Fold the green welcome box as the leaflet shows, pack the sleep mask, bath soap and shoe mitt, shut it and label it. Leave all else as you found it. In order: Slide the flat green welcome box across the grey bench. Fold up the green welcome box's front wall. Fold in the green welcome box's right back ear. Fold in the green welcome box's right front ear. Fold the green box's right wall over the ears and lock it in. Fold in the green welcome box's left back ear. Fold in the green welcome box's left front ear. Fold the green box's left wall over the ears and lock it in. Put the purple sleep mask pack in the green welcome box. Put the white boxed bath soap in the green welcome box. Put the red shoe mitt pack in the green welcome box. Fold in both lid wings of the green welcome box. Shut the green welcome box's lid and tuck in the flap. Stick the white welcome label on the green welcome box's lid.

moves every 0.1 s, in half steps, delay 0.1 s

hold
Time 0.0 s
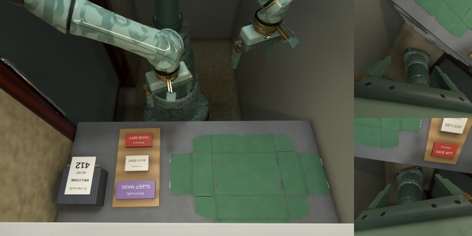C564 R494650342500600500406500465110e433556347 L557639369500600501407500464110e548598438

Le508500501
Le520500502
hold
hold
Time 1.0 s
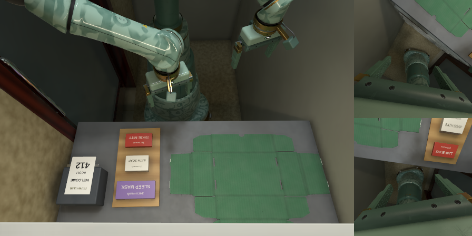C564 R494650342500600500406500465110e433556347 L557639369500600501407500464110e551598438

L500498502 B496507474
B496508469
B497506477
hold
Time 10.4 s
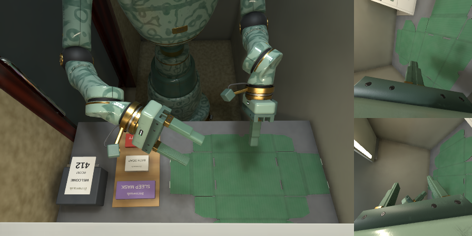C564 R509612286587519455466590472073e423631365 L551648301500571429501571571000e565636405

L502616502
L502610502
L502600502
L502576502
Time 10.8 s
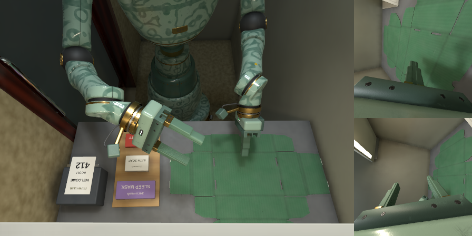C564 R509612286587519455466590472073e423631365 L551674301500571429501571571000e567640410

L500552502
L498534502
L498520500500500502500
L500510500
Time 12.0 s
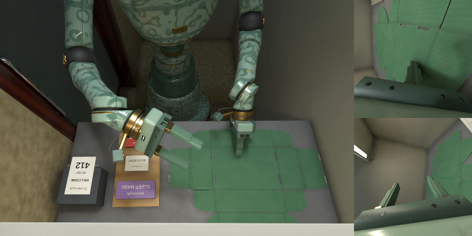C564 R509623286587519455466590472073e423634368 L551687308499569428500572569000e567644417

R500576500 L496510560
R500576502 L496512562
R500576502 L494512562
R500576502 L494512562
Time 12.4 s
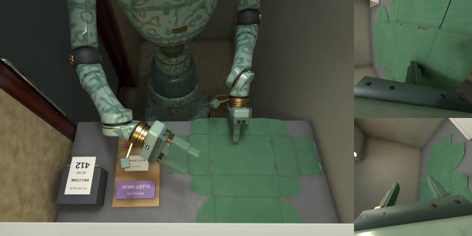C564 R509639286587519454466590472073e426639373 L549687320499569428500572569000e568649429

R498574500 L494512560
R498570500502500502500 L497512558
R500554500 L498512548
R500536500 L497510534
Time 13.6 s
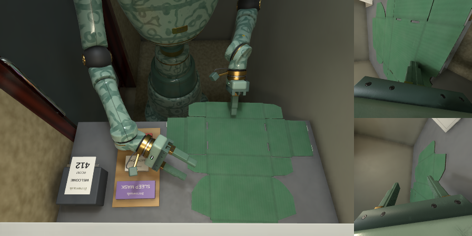C564 R509661286587520454465590473073e433642377 L552685346499570429500571570000e573652454

L510518521
L504522504500500498500
L500524500
L500522498
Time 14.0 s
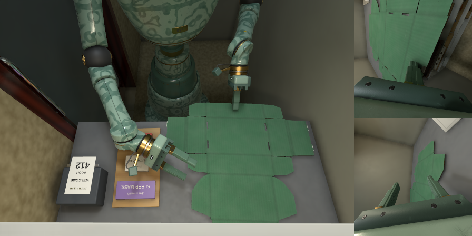C564 R509661286587520454465590473073e432642377 L554689352499570429500571570000e576651459

L500518498
L500512498
hold
hold
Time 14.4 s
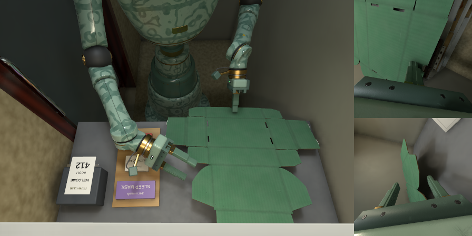C564 R509661286587520454465590473073e432642377 L554692351500570429501571570000e575651459

hold
R511504491496504500500
R524508482494508497493
R541510472494506497500
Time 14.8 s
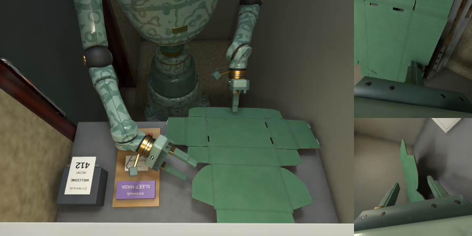C564 R509661285586519453465589472073e434642377 L554693351500570429501571570000e575651459

R551512469498502500469
R542508478
R523504488500500502485 L500498500
R509502495 L500482502
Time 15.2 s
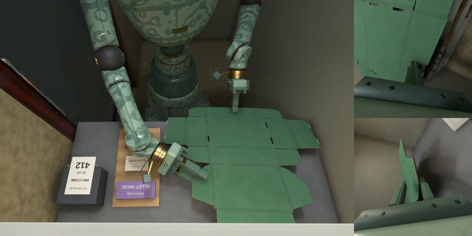C564 R519664279585517451465589471035e445638372 L554693351499571429501571571000e575651459

R504500496 L498466496
L497454472498502500500
L491448443496502502500e489504445
L489456421496504502500e483504426
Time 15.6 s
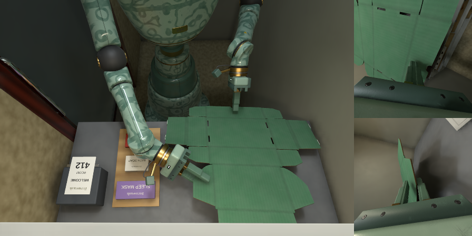C564 R520664278585518451465589471023e447637371 L554686349499570429501571570000e576652456

L488470411496504500500e486498416
L490486417494502499500
L492498435494502501500
R499498506492498499500 L496514461494502501500
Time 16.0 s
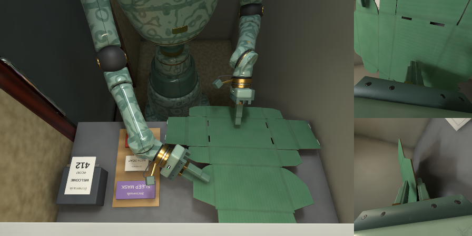C564 R520664278585518451464589471022e447637371 L551680330497568426502574568000e573651439

R499498512480494502496 L497530484
R500500518467488505500 L499538494496500500500
R502498522459486504500 L498540496
R503498516466488503500 L500536498500500500500
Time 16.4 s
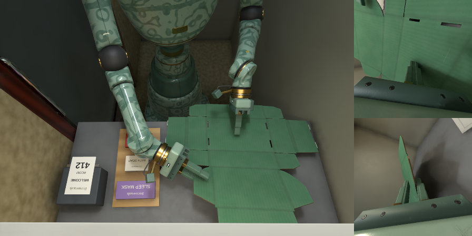C564 R520664281587513453465583457019e448638372 L551684324496564424503576564000e572650435

R503498510476492502500 L500528500
R501498506486496501500 L500522502502500500500
R502502502496498502500
hold
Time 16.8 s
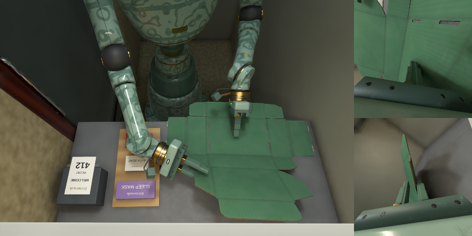C564 R520664283590505456466572439019e450638373 L551687323496563422503578563000e572650435

hold
R501494506494492503497
R503486514485484507500
R504474526473476514500
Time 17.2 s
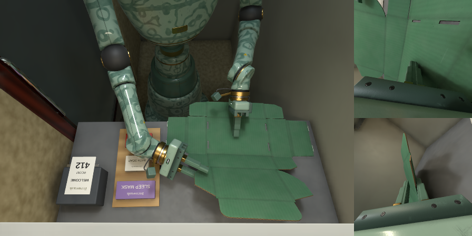C564 R520664284591505458467570436017e450638372 L551687323496563422503578563000e572651435

R504468539462470519500
R505468551456470524500
R505474557451474526500
R502480562448476523500
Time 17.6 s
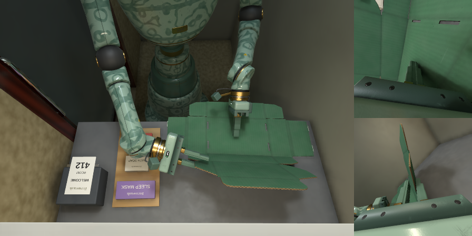C564 R521657292596510475474545415017e445640373 L551687323496563422503578562000e572651436

R502486562448478521500
R504494565448480521500
R504500565446484523500
R504508563446488523500
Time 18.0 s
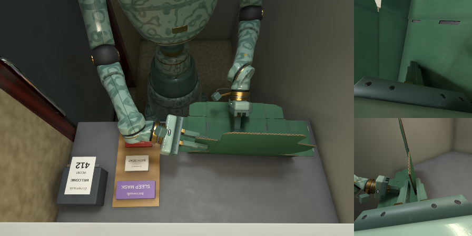C564 R521654307597520485484503401016e438645381 L551687323496563422503578562000e572651435

R504514561446492521500
R505522559444494521500
R505526557446498517500
R506522543459500510500e502520564
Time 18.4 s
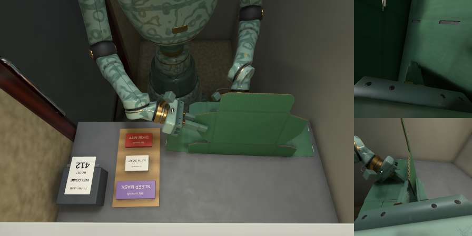C564 R522657321593529480494458409016e433650393 L551687323496562422503578562000e572651435

R504516526473500506500e506512545
R502504500496500500500
R500492480518498496503
R496482457539496490500
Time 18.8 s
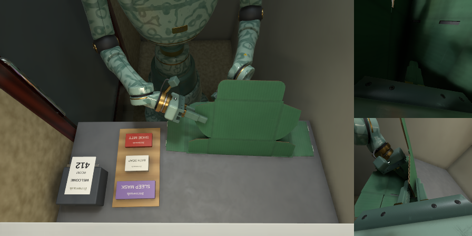C564 R522660327592529473496441420016e433653402 L551687323496562422503578562000e572651435

R491476441553496487505
R484474434560500483500
R470476435560504481500 L500518504504500500510
R445480439556506481500 L497502508504500500507
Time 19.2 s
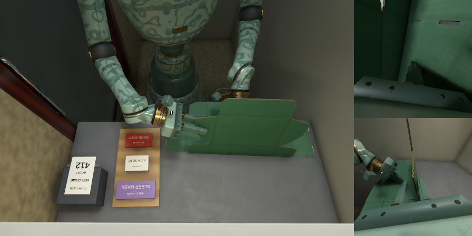C564 R521655316595527486493474404025e433648387 L551687323496563422503578563000e572651435

R429484447550508483500 L498488524506500499515
R435486464537506487500 L515472556
R451492481521504494500 L536470588500500500519
R469508487507502507500 L549474603
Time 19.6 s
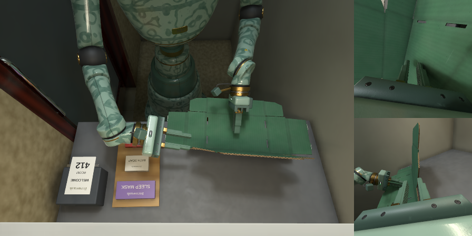C564 R507651304598519490488513402025e427642378 L552683329497564423503577564019e574651440

R475526486498502524490 L554484607498500500519e552482609
R468546477490502541500 L553494603496500500500e550472609
R459558470487502553497 L548502593496500500512e547466599
R462550474490502547500 L529516557e527476559
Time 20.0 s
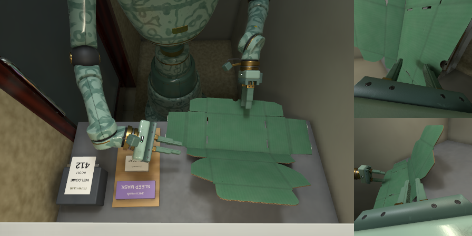C564 R500657300593535488484510402015e423639374 L563679351497562422502579562053e585648464

R476534482493502533500 L510526519e504492520
R487520491 L502520502e496500504
R494504497498500504500 Le498500502
R500500502
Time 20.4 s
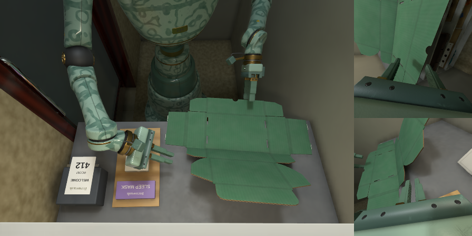C564 R495665296581557485481500402011e421636371 L566683358496561421503579561066e588645471

hold
hold
hold
R516520505503500510497 L501510492500502500500
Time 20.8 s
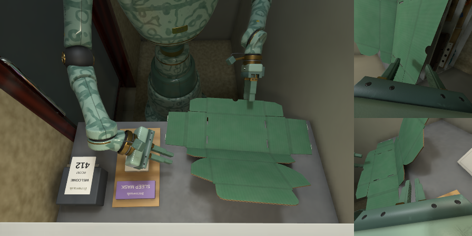C564 R495665296581557484482499402011e421636371 L566683359497561421503579561066e588645471

R531542513506500521489 L500522480500504500496
R537548513506498523500 L501536466502504500500
R535544513504498520500 L500542456502504500484
R519526508503500514500 L498530462
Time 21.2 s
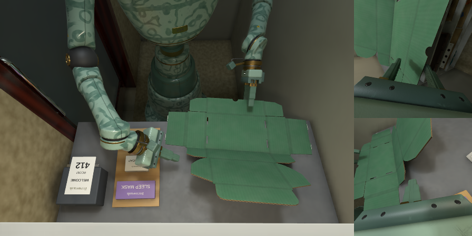C564 R500672298574567487482500402000e425635369 L567688354495562421504579562062e588646466

L497514472500502500482
L497498488
R500500500 L500498502502500500490
L500490502502500500490
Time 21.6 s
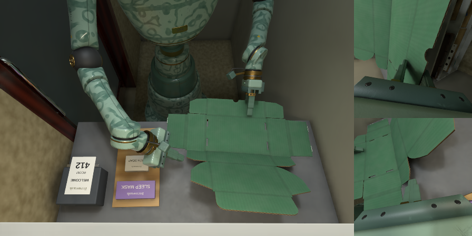C564 R503676299569571488482500402000e428635368 L566691348494561421505579561031e588647460

L500488502504500500490
L500488500504500500490
L500494500504500500490
L500496502510498499491
